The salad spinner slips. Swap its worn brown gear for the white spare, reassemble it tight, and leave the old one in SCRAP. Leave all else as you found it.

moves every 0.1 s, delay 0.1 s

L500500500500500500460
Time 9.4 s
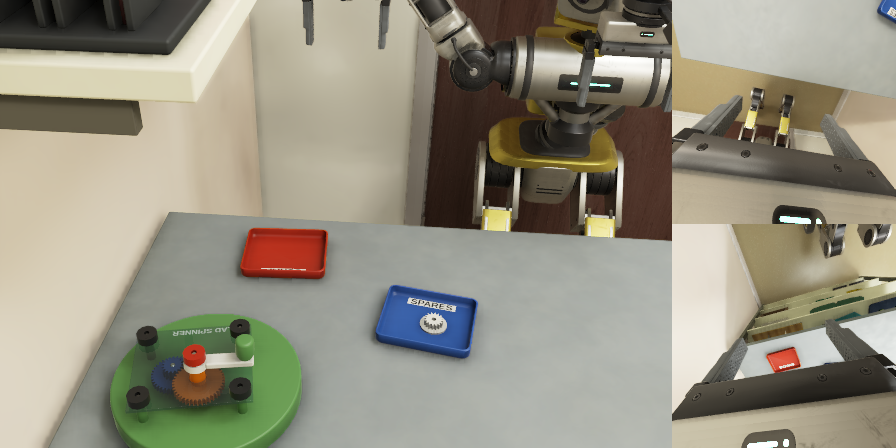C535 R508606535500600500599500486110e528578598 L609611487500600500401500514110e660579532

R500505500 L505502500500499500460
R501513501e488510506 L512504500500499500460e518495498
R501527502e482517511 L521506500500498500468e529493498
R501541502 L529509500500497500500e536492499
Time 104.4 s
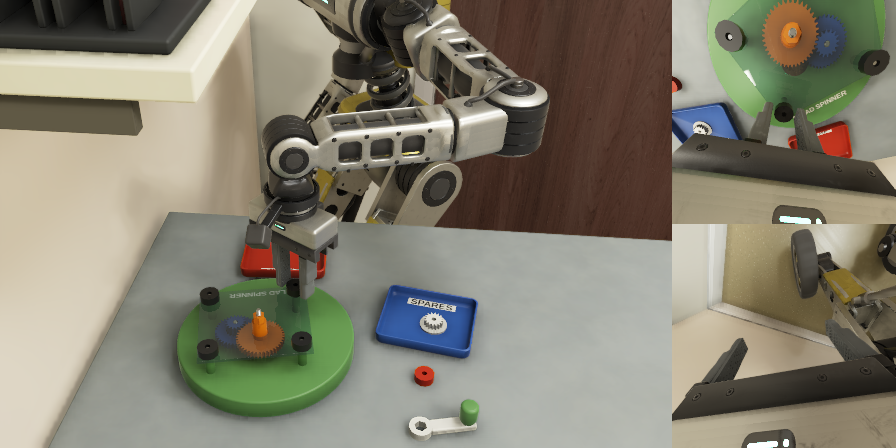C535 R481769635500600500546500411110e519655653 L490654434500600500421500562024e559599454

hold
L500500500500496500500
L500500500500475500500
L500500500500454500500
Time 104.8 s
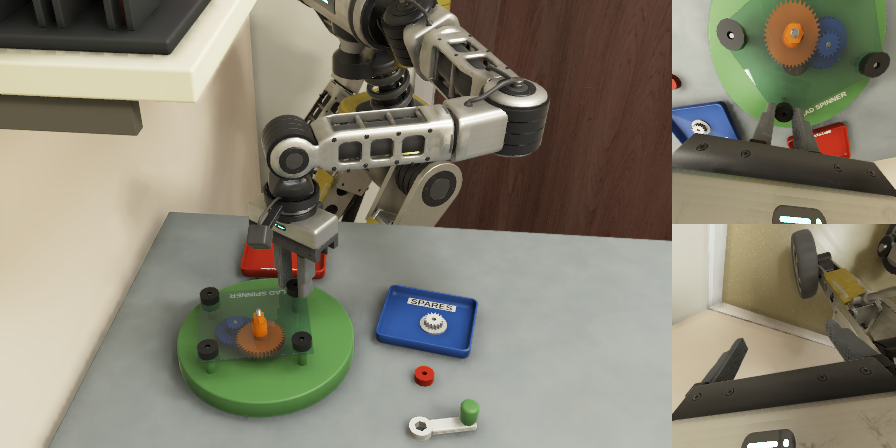C535 R481769635500600500546500411110e519655653 L490654434500600500408500539024e559599454

L500500500499445500500
L500500500499443500500
L500500500500442500500
L500499500500442500500
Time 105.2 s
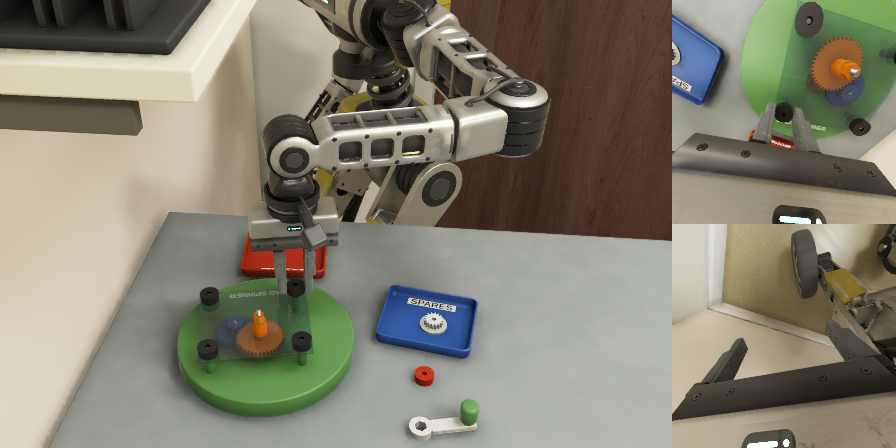C535 R481769635500600500546500411110e519655653 L490654434500600500410500456024e560599454

L500499500500442500500
L500499500500442500500
L500499500500442500500
L500499500500443500500
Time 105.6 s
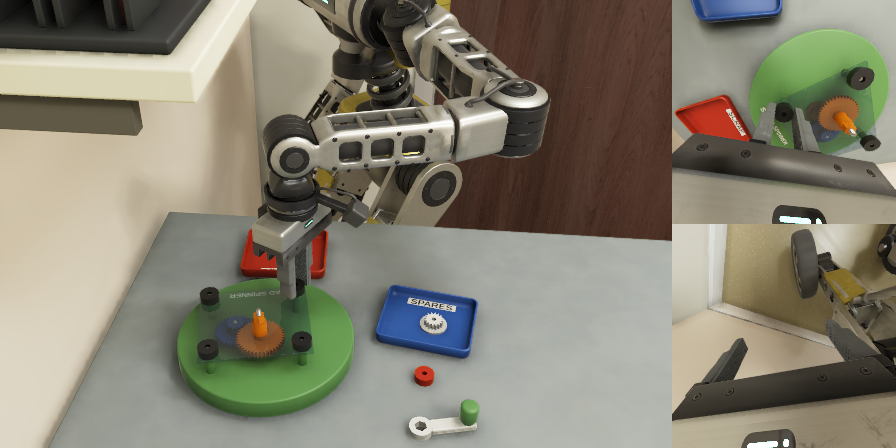C535 R481769635500600500546500411110e519655653 L490654434500600500466500406024e560599454

L500499500500443500500
L499499500500442500500
L499499500500442500500
L500499500500442500500
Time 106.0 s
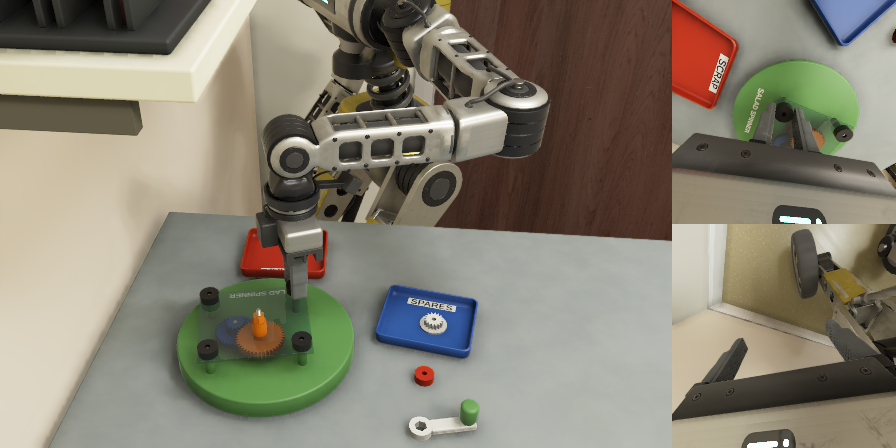C535 R481769635500600500546500411110e519655653 L490654434500600500550500413024e560599454

L500500499499442500500
L500499499499443500500
L500499499500443500500
L500499500500442500500
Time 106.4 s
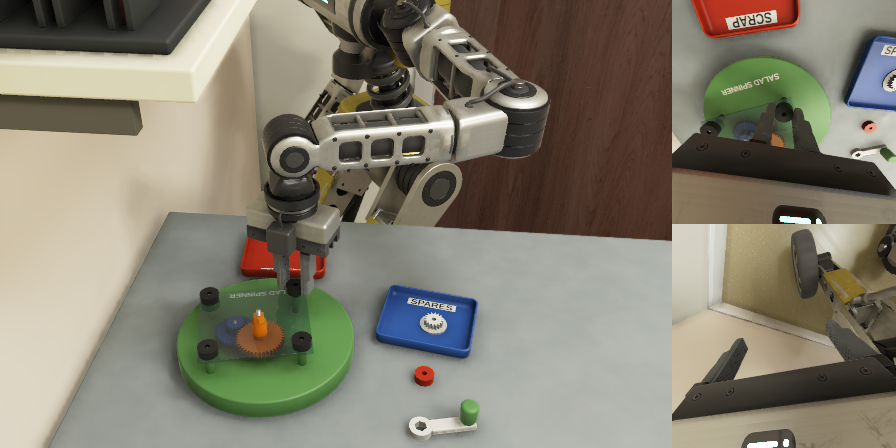C535 R481769635500600500546500411110e519655653 L490654434500600500600500493024e560599454

L500499500500442500500
L500499500500442500500
L500499500500442500500
L500500500500443500500
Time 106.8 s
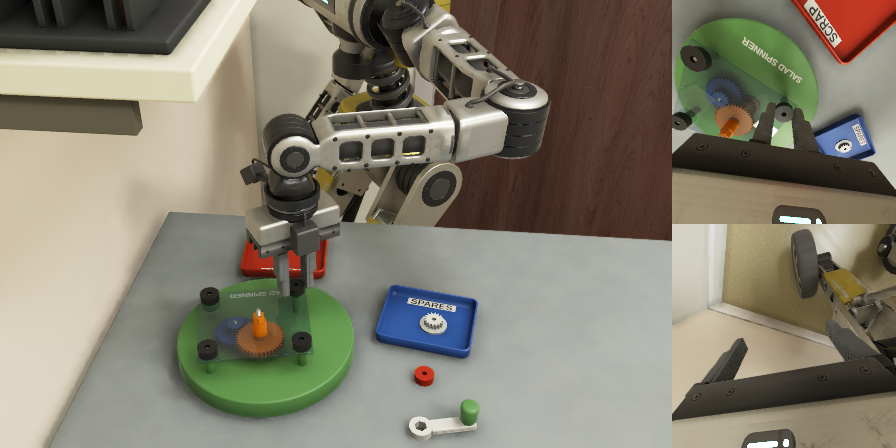C535 R481769635500600500546500411110e519655653 L490653434500600500576500565024e560599454

L500500500500443500500
L500500500500446500500e499498499
L500501501500467500500
L500499500500489500500
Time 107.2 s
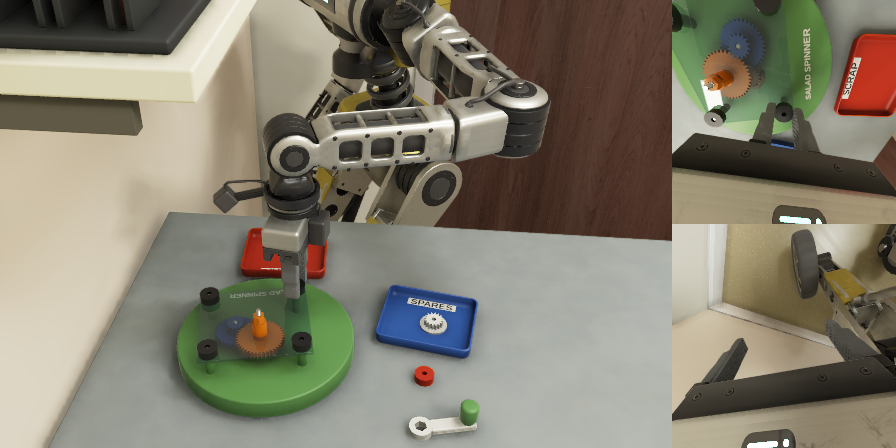C535 R481769635500600500546500411110e518655653 L490653434500600499514501599024e560599454

L501495500
L500489500
L500482500
L500476500
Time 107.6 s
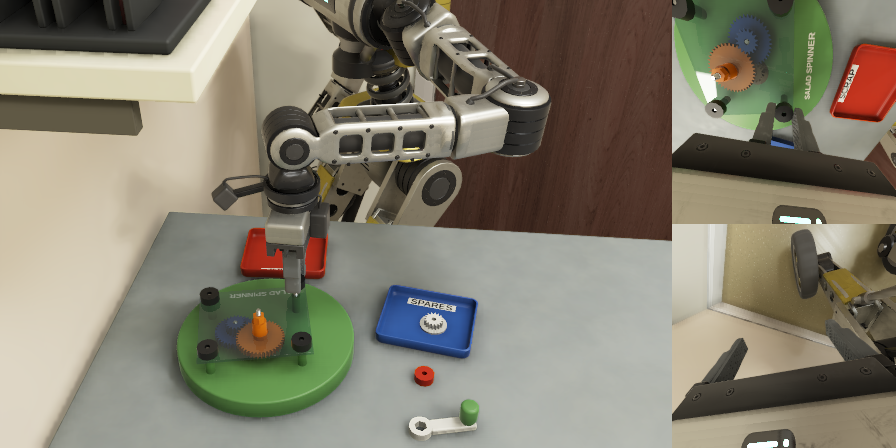C535 R481769635500600500546500411110e518655653 L490649434500600500514500599024e560599454

L500478501
L500486501
L500494500
hold
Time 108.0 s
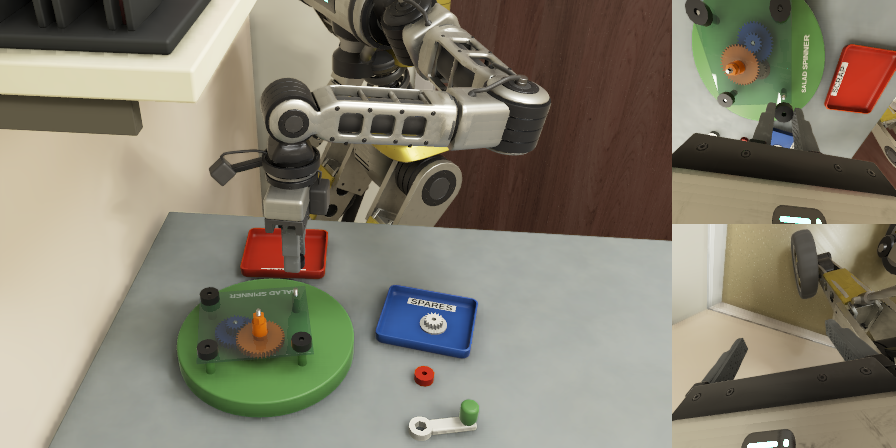C535 R481769635500600500546500411110e518655653 L490642434500600500514500599024e559598454

hold
L503500502500506500500
L507500505500514500500
L513500508500525500500
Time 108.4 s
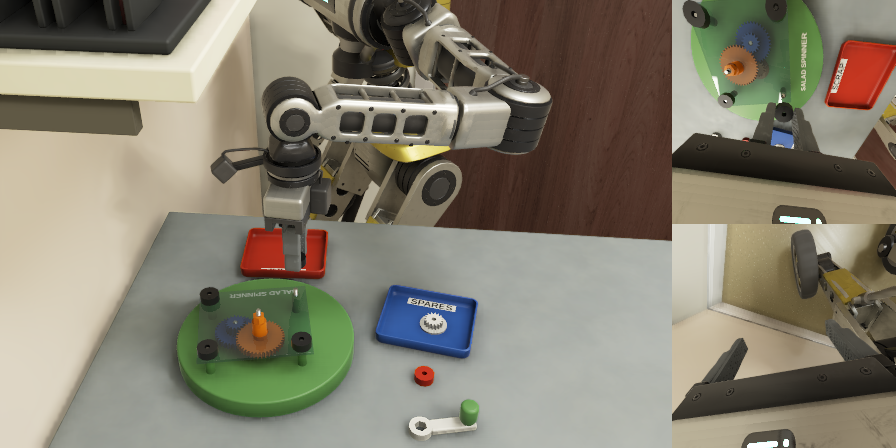C535 R481769635500600500546500411110e518655653 L492642435500600500524500597024e561597454

L518500511500536500500
L521500515501543500500e523490509
L523500516501547500500e524490511
L523500515500549500500e524491513
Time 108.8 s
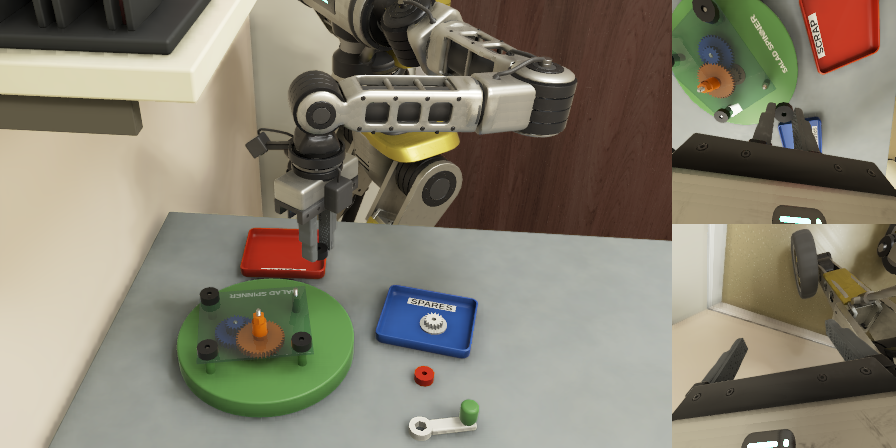C535 R481769635500600500546500411110e519655654 L501642441500600500576500565024e570593458

L521502514500549500500
L519507512500549499500
L516511510500550499500
L512514508501550500500
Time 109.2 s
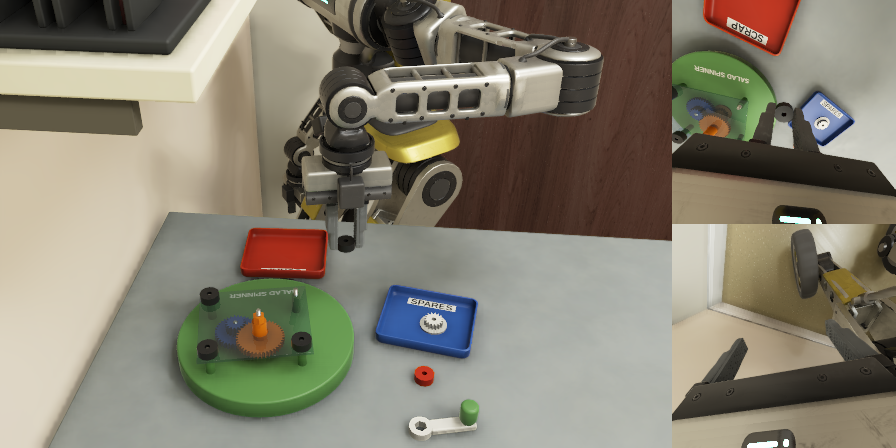C535 R481769635500600500546500411110e519655654 L510646447500600500599499486024e579589464

L508518506501549500500
L505522504500549500500
L503525501500549501500e502501501
L501527500500549501500e500504499
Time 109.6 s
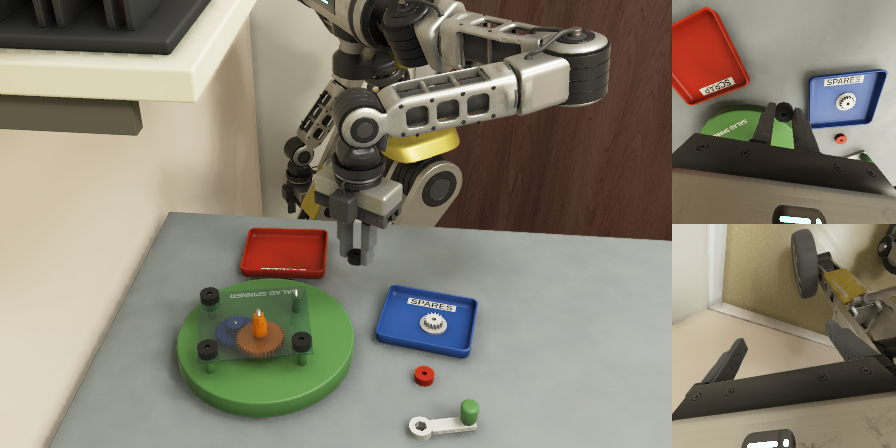C535 R481769635500600500546500411110e519655654 L512656448500600500564500423024e581587466

L500528500500548500500
L500527500500539500500
L500524500500528500500
L500519500500515500500
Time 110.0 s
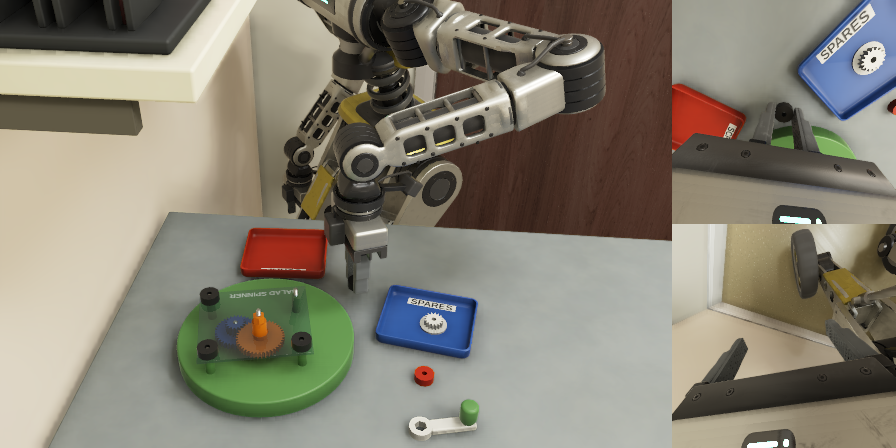C535 R481769635500600500546500411110e519655654 L512667448500600500516500401024e578589464

L500513500499505500500
L500507500
hold
hold
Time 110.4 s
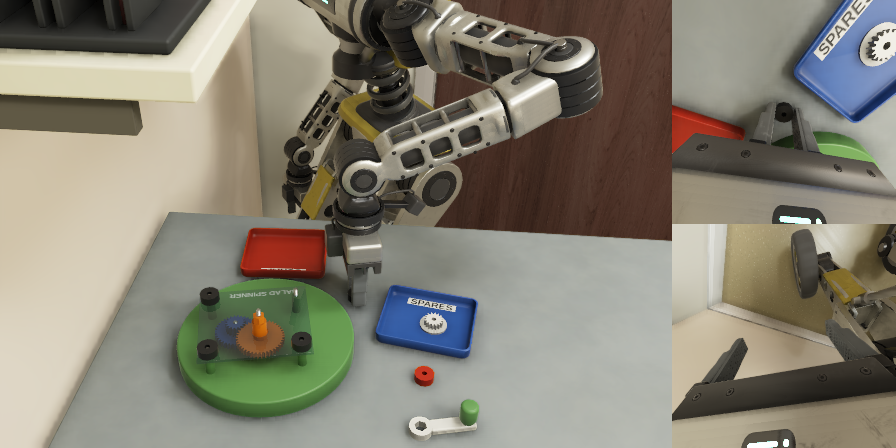C535 R481769635500600500546500411110e519655654 L512670448500600500514499401024e577589463

L500500500501500500514
hold
hold
L500500500
L500497500
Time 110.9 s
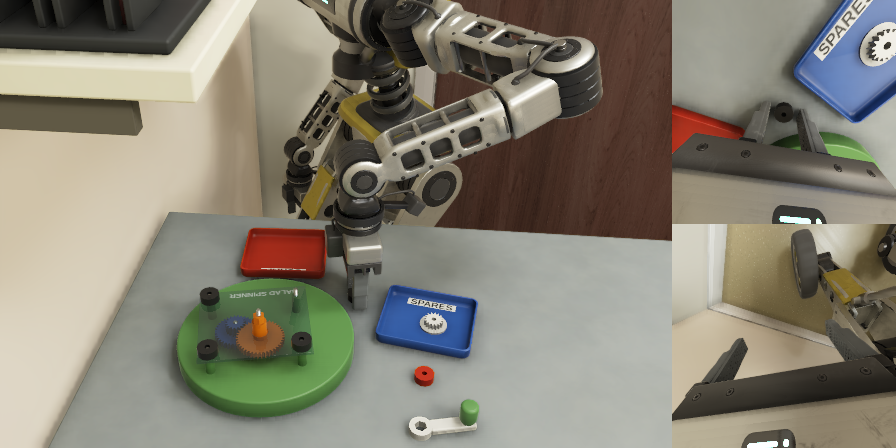C535 R481769635500600500546500411110e519655654 L512670448500600500514500401038e577589463

L500490500
L500480500500507500500
L499471500500521500500
L499464499500534500500
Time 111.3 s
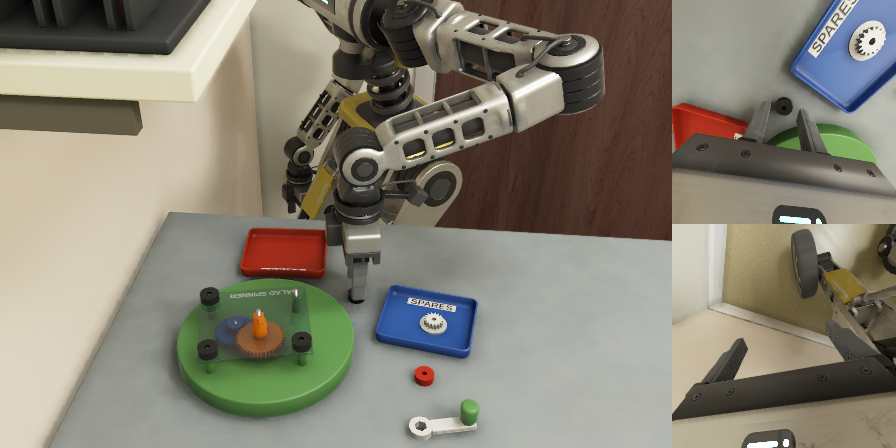C535 R481769635500600500546500411110e519655654 L512662448500600500500500400038e579588464

L499459498500542500500
L497461493500545500500
L494469486500546500500e495508495
L489480477500546500500
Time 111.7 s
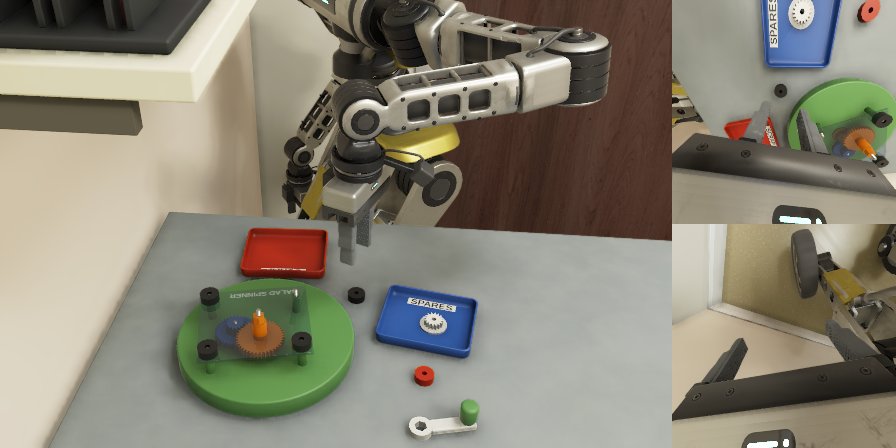C535 R481769635500600500546500411110e519655654 L510645445500600500438500421038e580589465

L484489467500546500500
L482496461500546499500
L481499459500546499500
L480500458500546500500
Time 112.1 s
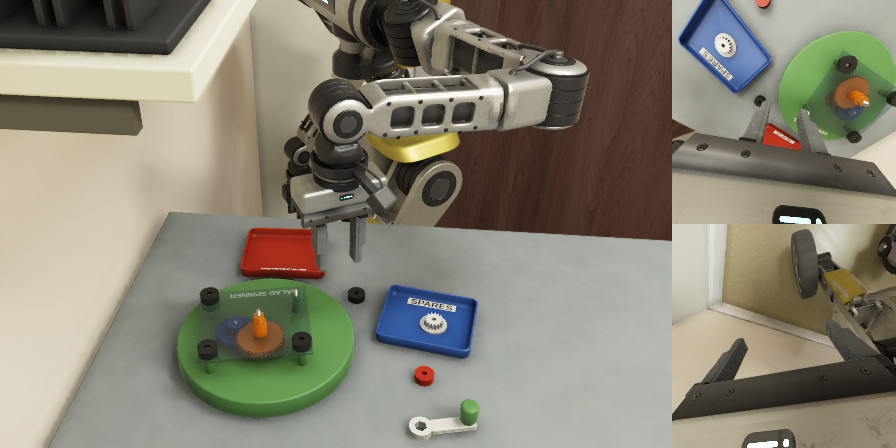C535 R481769635500600500546500411110e519655653 L503642429500600500402500479038e568594457

L480501457500546500500
L481502460499544500500
L484504466499540500500
L489506476499532500500
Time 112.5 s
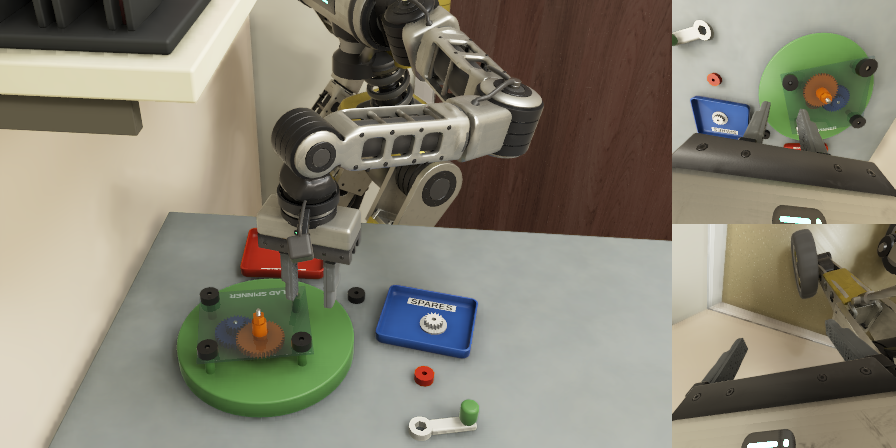C535 R481769635500600500546500411110e519655653 L494643411500600501412500548038e553600452

L494509487499522500500
L498508495499512500500
hold
hold
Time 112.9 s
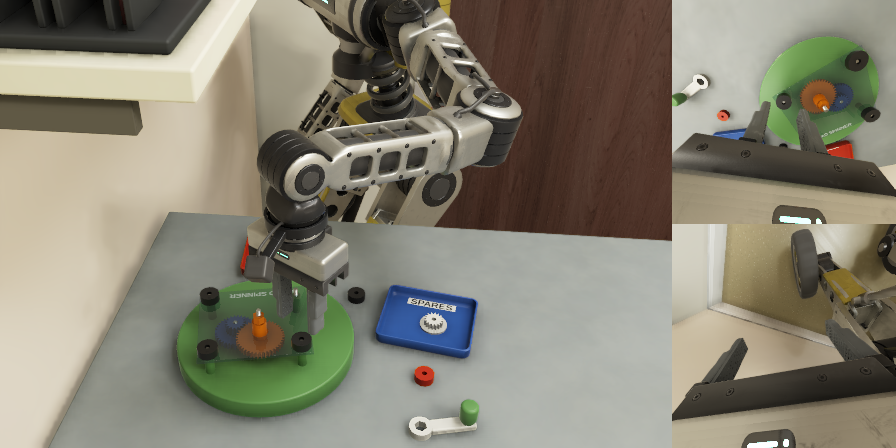C535 R481769635500600500546500411110e519655653 L493646409500600500421500561038e550601451

hold
Re504504503 L501505500e501507500
L500509500
L500515500
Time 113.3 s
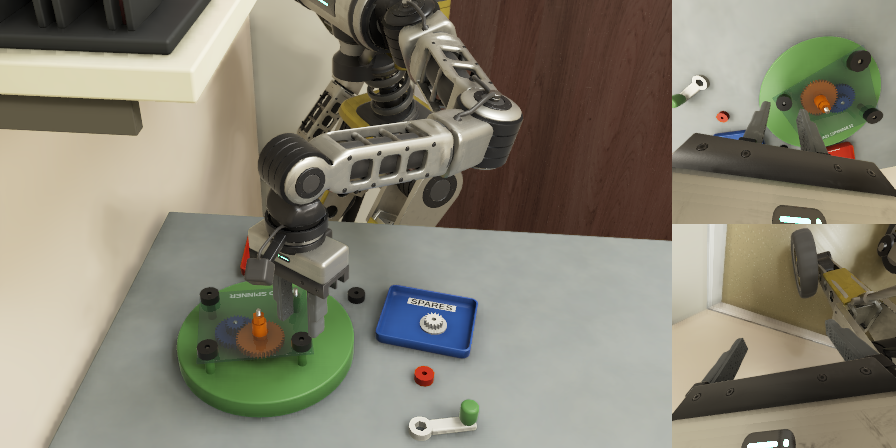C535 R481769635500600500546500411110e520656654 L493648409500600500421500561038e550603451

L500519500
L500517500
L500511499
L500505500
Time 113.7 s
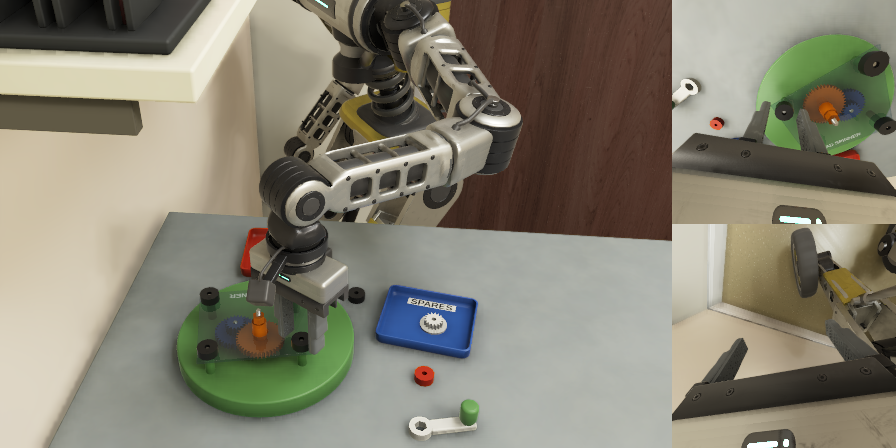C535 R481769635500600500546500411110e520656654 L493655409501600500421500561038e551604452

L500502500
hold
hold
L500500500500500501462
hold
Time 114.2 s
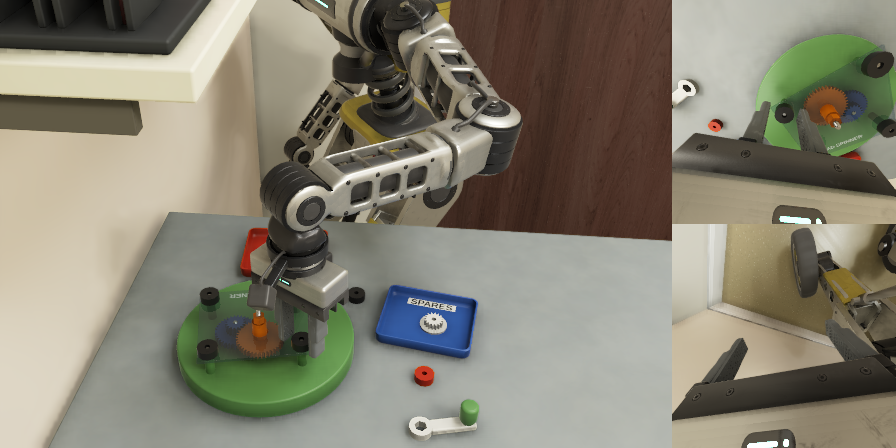C535 R481769635500600500546500411110e520656654 L493655409500600500421500561029e551604452

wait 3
L500501500
L500502500500499499500
L500502500500491499500
L500502500500479500500
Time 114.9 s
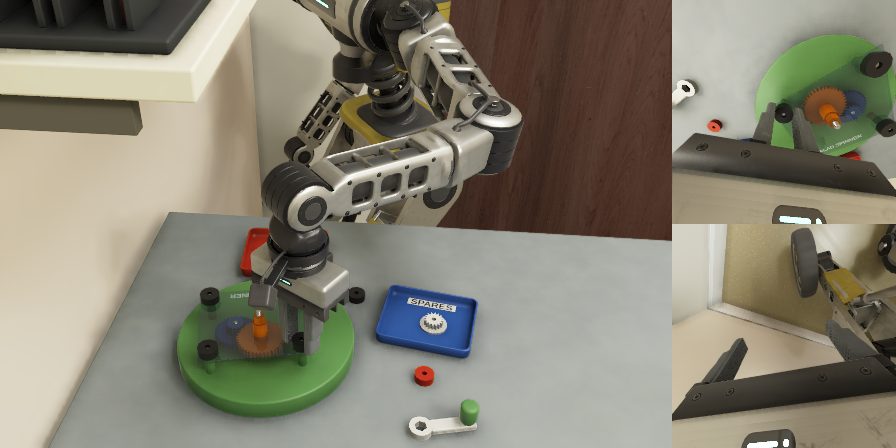C535 R481769635500600500546500411110e520656654 L493655409500600500418500557024e551604452

L500502500500465500500
L500501500500454500500
L500500500500447500500
L500500500500444500500
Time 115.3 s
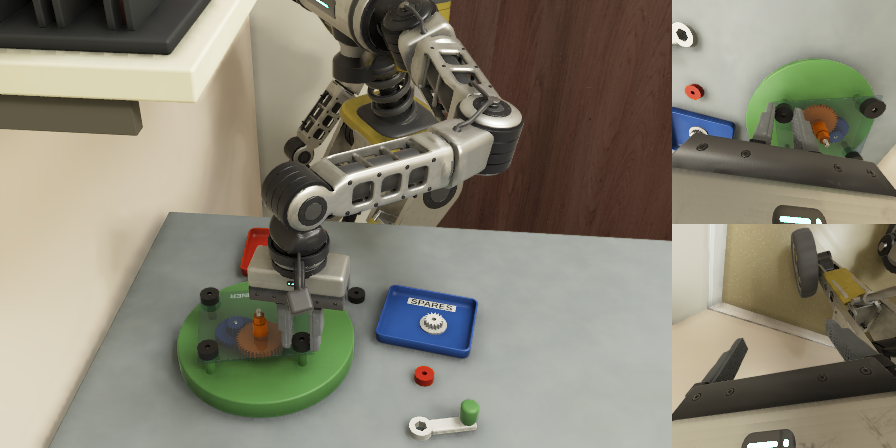C535 R481769635500600500546500411110e520656654 L494655409500600500401500486024e551604452

L500500500500444500500
L499500500500444500500
L499500500500445500500
L499500500500445500500
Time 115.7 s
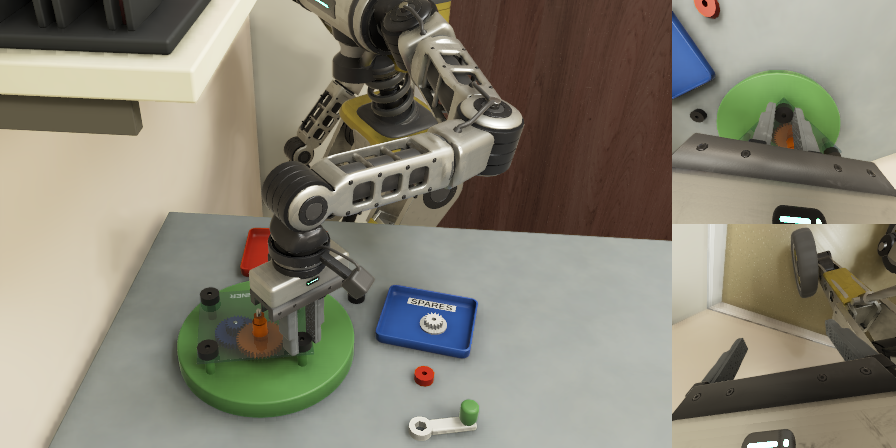C535 R481769635500600500546500411110e520656654 L494655409500600500445500417024e551605452

L499500500500445500500
L499500500500445500500
L499500500500445500500
L499500499500445500500
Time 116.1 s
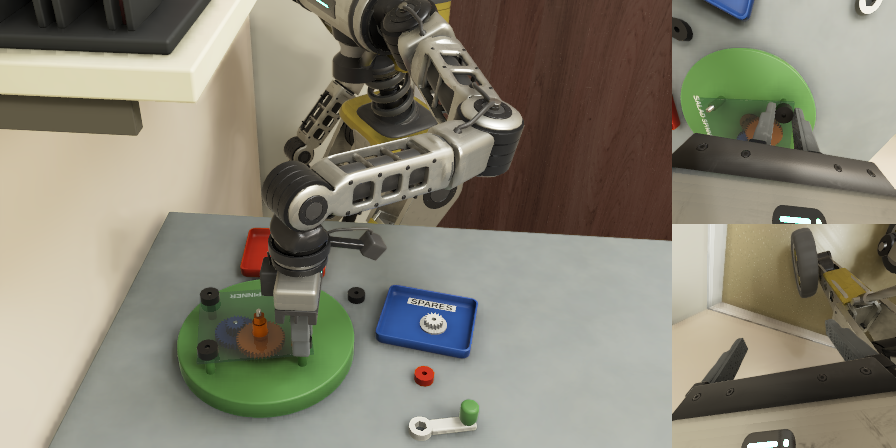C535 R481769635500600500546500411110e520656654 L494655409500600500515500401024e551605452

L499499499500445500500
L499499499500444500500
L499499500500444500500
L499499500500445500500
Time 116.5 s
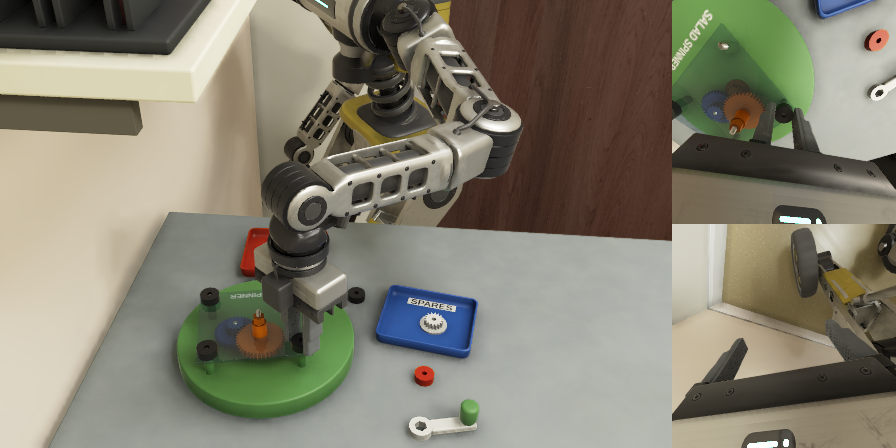C535 R481769635500600500546500411110e520656654 L493655409500600500583500445024e551605452

L500499500500445500500e501497500
L500499500500445500500
L500499500500445500500
L500499500500445500500
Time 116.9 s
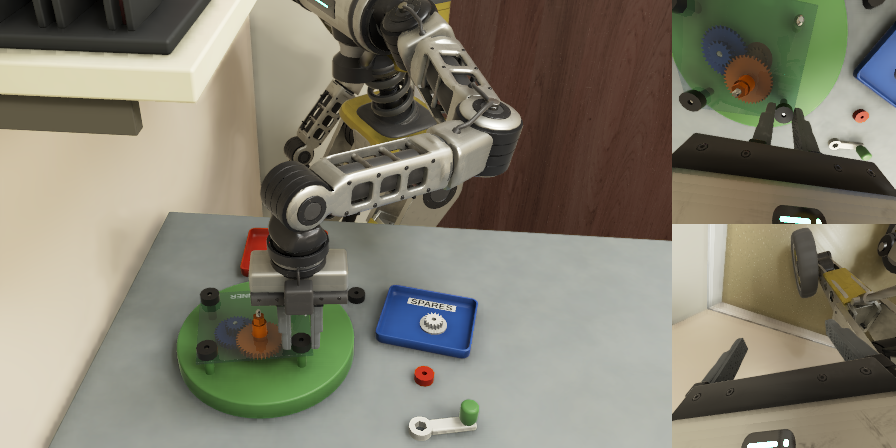C535 R481769635500600500546500411110e520656654 L493655409500600500597500524024e551605452

L500499500500445500500
L501499500500444500500
L501499500500444500500
L501499500500445500500
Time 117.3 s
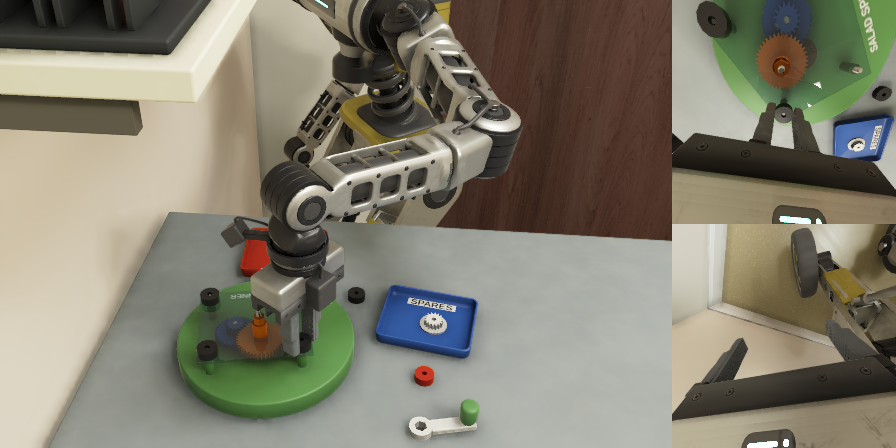C535 R481769635500600500546500411110e520656654 L493655409500600500546500589024e551605452

L500499500500445500500
L500499500500449500500
L500499500500468500500
hold
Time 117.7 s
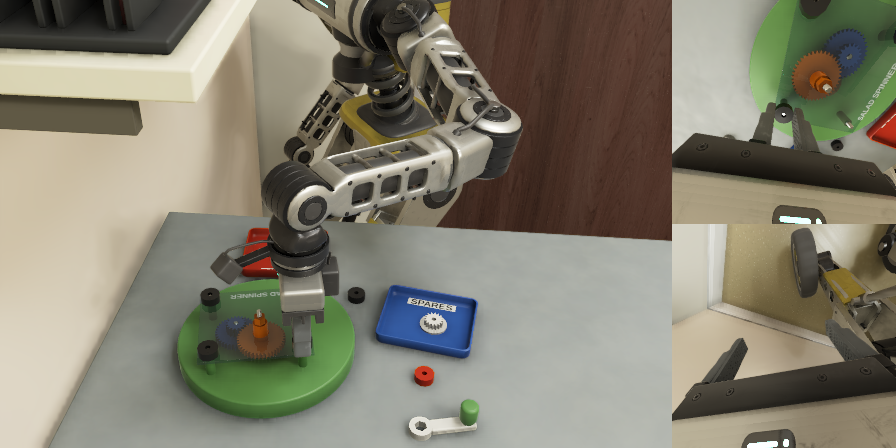C535 R481769635500600500546500411110e520656654 L493655408500600500480500598024e551606452

L500499501500498500500
hold
hold
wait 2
L500499500500500500510
